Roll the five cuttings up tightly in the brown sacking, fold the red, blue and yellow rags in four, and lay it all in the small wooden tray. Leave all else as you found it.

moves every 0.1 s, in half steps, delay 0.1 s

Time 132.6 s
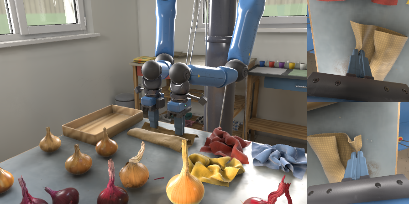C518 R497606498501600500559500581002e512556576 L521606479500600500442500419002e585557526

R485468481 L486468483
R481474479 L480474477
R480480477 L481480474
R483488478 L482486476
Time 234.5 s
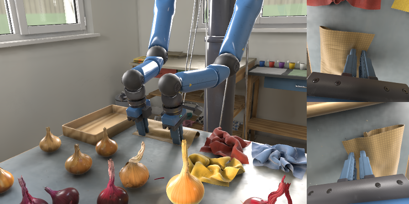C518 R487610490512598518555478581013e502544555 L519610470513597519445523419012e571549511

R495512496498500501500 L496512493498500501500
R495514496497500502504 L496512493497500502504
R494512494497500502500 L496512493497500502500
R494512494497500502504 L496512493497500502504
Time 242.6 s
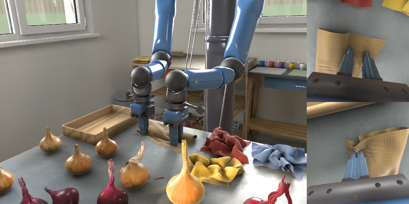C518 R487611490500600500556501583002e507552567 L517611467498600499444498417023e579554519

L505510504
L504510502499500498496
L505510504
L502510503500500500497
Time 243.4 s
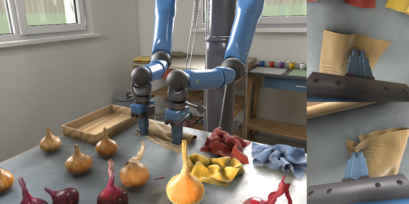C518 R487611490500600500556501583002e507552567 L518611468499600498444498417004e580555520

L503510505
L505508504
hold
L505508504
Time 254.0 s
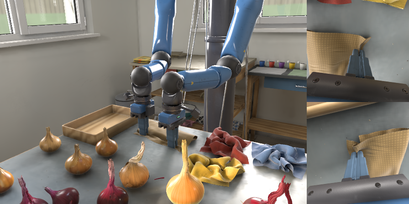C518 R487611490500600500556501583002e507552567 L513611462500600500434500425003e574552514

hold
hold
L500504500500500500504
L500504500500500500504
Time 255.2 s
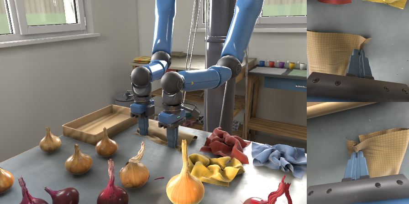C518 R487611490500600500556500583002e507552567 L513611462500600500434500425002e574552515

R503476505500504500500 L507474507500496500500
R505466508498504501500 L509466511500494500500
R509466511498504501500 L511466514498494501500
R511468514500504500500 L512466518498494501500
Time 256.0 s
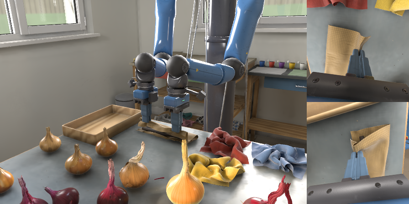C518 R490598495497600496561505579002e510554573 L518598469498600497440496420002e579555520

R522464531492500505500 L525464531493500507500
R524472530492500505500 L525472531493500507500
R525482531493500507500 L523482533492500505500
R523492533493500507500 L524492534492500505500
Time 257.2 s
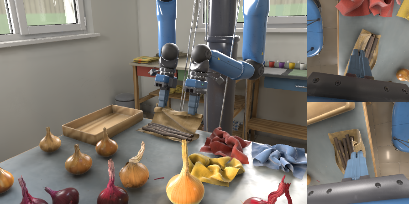C518 R507593517483596477558529576002e517560605 L535592491483596478442472424002e609560543

R523532533 L525532531498500501500
R525538531498500501500 L523538533497500502500
R523540528497500502500 L522538531
R514524517 L514524517
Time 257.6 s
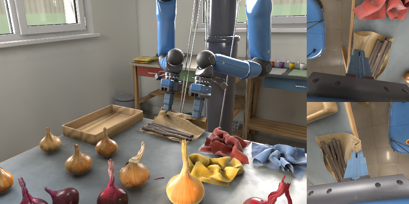C518 R512600524482595476558530576002e517560615 L541600499482595476442470424002e620558548

R503506505 L505508504
hold
hold
R500500500
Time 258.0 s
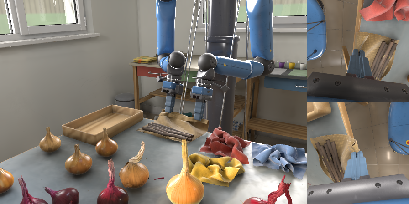C518 R513602525481595475558531576002e516559618 L542602500482595476442470424002e623557550

L500500500498500501500
hold
hold
hold
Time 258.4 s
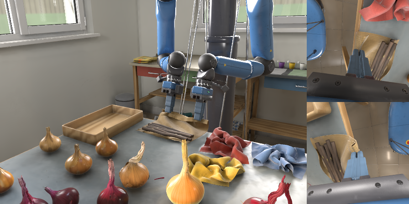C518 R513602526481595475558531576002e516559618 L542602500481595475442469424002e624557550

hold
R502502503500500500511 L502500503500500500511
R503502505500500500524 L504502507500500500524
R503502505
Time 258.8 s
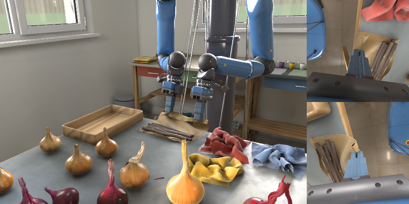C518 R514602526481595475558531576002e516559619 L542602500482595475442469424004e624557550

R502500503 L502500503
R501492502 L501492502
R499482498 L500484500
R498474497 L499474498
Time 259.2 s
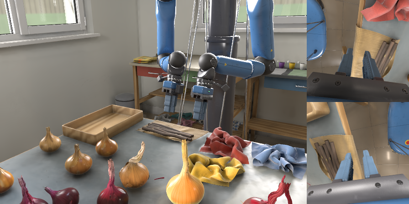C518 R514601527481595475558531576026e516559619 L543601501481595475442469424026e625557550

R498470497 L498468497
R497470495 L497470495
R495476492502500499503 L494476494502500499500
R488484482505500497500 L489484486507500496500
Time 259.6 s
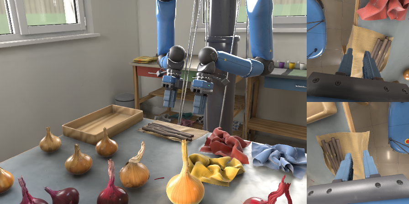C518 R513595526482595475558531576026e516559617 L542595500481595475442469424026e623558549

R479490471510500493500 L478490474510500493500
R467494457511500491500 L468496461511500491500
R459496443511500491500 L460498449512500490500
R458498439513500491500 L459498448512500490500
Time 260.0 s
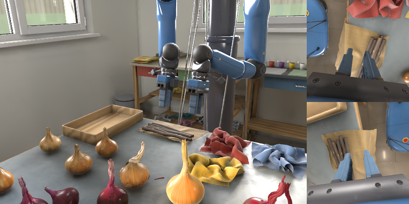C518 R508593518487597482559522578029e517560606 L536593493487598483441478422026e612560544

R460498442513500491500 L460496449511500491500
R464498452510500493500 L463498457510500493500
R468500458507500496497 L469502463508500495500
R471504459506500494500 L471504466506500494500
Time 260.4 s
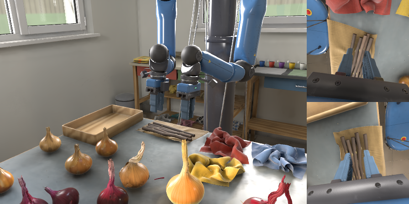C518 R499593506493599491560511579029e515559588 L528593483493599491440489421026e595560534

R472508461506500494500 L472508468506500494500
R471510462507500496500 L472510468507500496500
R473512462507500496500 L472512468507500496500
R474514464507500496500 L474514471507500496500
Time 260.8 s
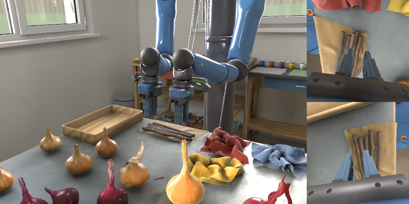C518 R493595497497600497560504580026e511555576 L522595475497600497439496421026e585557526

R478516469507500496500 L478516474507500496500
R486510483 L487510484
hold
hold
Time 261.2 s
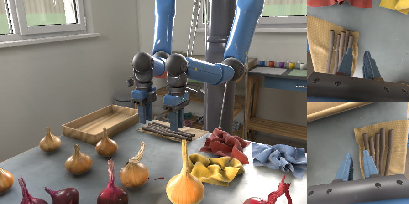C518 R489598491500600501560500580026e508552568 L518598470500600501439501421026e579555520

hold
hold
hold
hold
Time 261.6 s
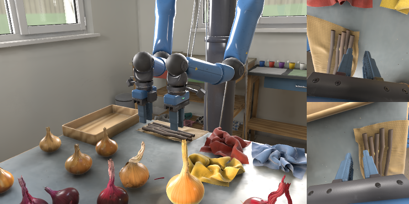C518 R489598491500600500560500580026e508552568 L518598471500600500439500421026e579555520

R500500500 L498500501
R503506498 L494506502
R506514494 L491514501
R506518491 L489518502
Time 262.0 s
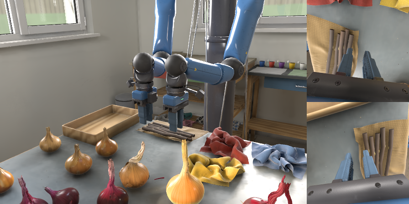C518 R490599491500600500560500580026e508552568 L517599471500600500439500421026e579555520

R506518491 L488518500
R506518491 L488518500
R506518491 L489518502
R504516495 L494516502
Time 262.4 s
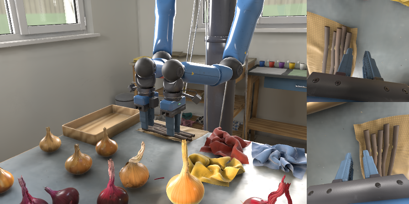C518 R491603489500600500560500580026e509551567 L514603471500600500439500421026e577554519

R502514499 L498512501
R500512500 L500512500
R501512502 L500512500
R500512500 L500512500
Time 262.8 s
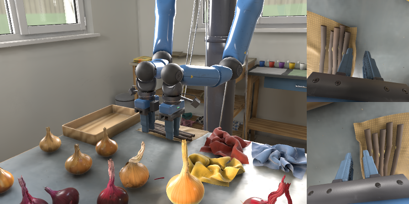C518 R491606488500600500560500580026e509551566 L514606471500600500439500421026e577554520

R500514500 L500514500
R500512500 L500514500
R500512500500500500494 L500510500500500500494
R501506502 L501506502
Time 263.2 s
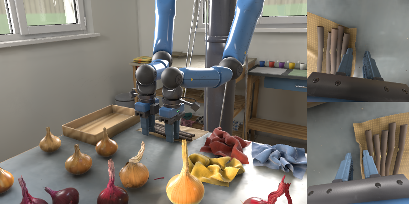C518 R491609488500600500560500580026e509551566 L514609471500600500439500421026e577554520

R502502503
R502500503 L501500502
R502500503500500500494 L502500503
L504500502500500500494
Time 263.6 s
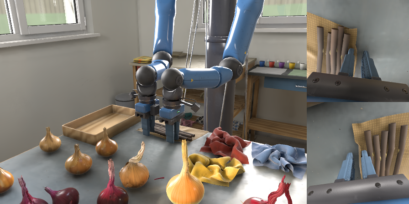C518 R492610489500600500560500580014e509551567 L514610471500600500439500421020e578554520

R501498502500500500495
R502498503 L502500503500500500495
R502500503500500500497
R504500502 L502500503500500500497
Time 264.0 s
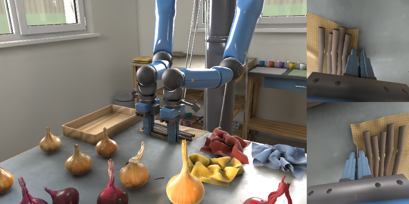C518 R492610490500600500560500580002e509552567 L515610472500600500439500421009e578555520

R503500501499500498497
R501500502 L501500502500500500497
R498500501500500500500
R500500500501500502504
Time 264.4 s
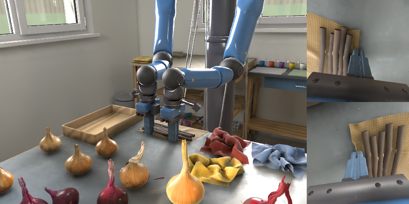C518 R492610490500600500560500580002e509552568 L515610472500600500439500421002e578555521

R500500500 L500500500500500500504
R500500500500500500500
hold
hold
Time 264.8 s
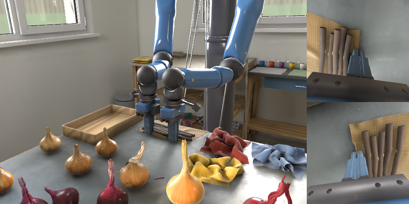C518 R492610490500600500560500580002e509552568 L515610472500600500439500421002e578555521

hold
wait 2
R498492497 L498492497
R495484492 L495484492
R491480489 L493480490
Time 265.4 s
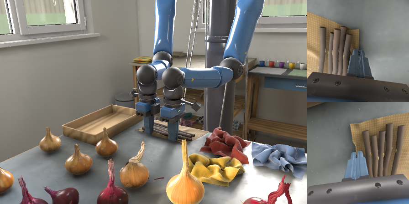C518 R492609489500600500560500580002e509552568 L514609472500600500439500421002e578555520

R492482491 L493482490
R492486491 L492486488
R492488488 L492488488
R490492485 L492492488
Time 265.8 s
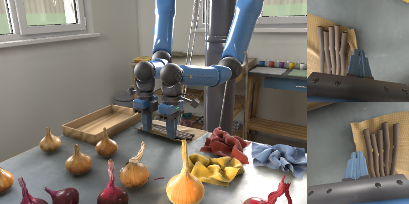C518 R490605487500600500560500580002e508551565 L513605469500600500439500421002e576553518

R489494486 L491494487
R487494484 L487494484
R487494484 L487494484
R487496484 L487496484
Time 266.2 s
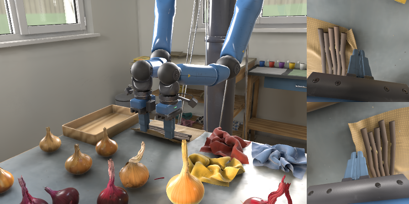C518 R488604483500600500560500580002e507549561 L511604466500600500439500421002e573552516

R486496483 L486496483
R486496483 L488496482
R486498483 L488496482
R487498484 L487498484
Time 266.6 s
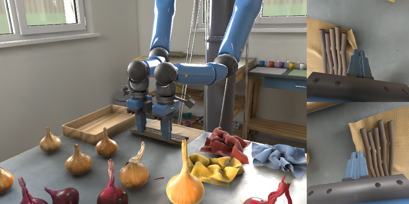C518 R485604480500600500560500580002e505546557 L508603462500600500439500421002e570550513

R489496486 L489498486
R489496486 L490498485
R489498486 L490498485
R490498485 L489498486
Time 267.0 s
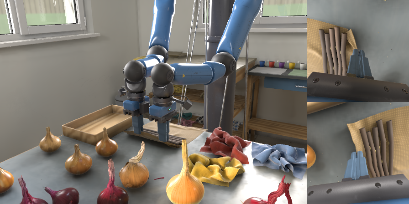C518 R482603476500600500560500580002e503543554 L505603459500600500439500421002e567547510

R490498485 L491500487
R490498488 L491498487
R490498488 L491498487
R490498488 L490498488
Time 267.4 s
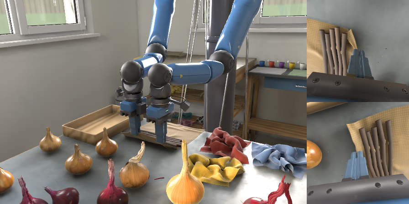C518 R480603473500600500560500580002e502540550 L503603456500600500439500421002e565545507

R490498488 L490498488
R491500489 L492498488
R491498487 L491498487
R491498487 L491498487
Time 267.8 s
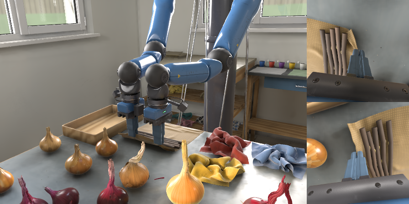C518 R478603470500600500560500580002e500537547 L501603453500600500439500421002e562543505

R491500489 L492500488
R491498489 L491498489
R492498491 L492498491
hold
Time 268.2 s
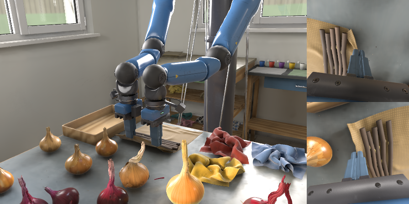C518 R476603467500600500560500580002e499534544 L499603450500600500439500421002e560540502

L499500498
hold
R500500500
hold
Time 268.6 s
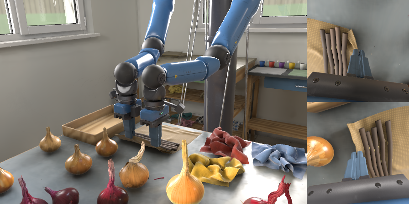C518 R475603467500600500560500580002e499533543 L498603450500600500439500421002e559539501

hold
R501492502497500502500 L502494503498500501500
R502488503495500503500 L503488505495500503500
R504486507493500504500 L506486506493500504500
